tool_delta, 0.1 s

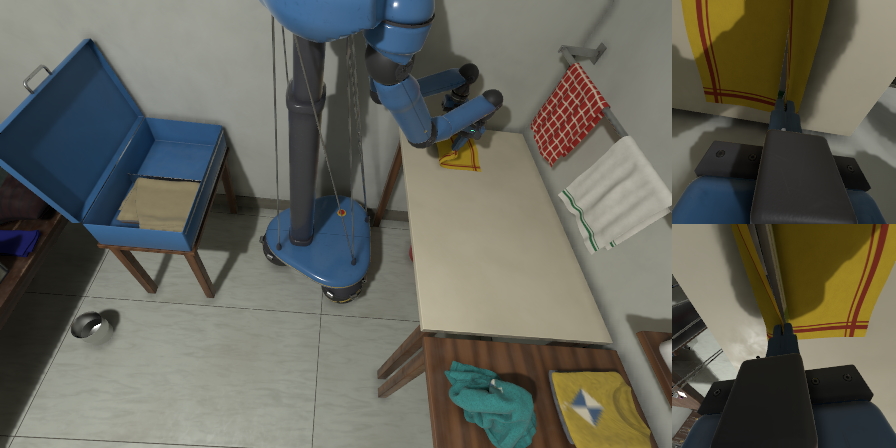R 574 867 1033, -18 98 1, 98 18 -3, 2. L 563 861 1173, 2 100 0, -100 2 4, 2. Base. Camera 1215, 8 81 58, 99 -10 0

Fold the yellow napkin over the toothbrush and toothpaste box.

R500511510505500500499 L500495504498500500503 B500500500
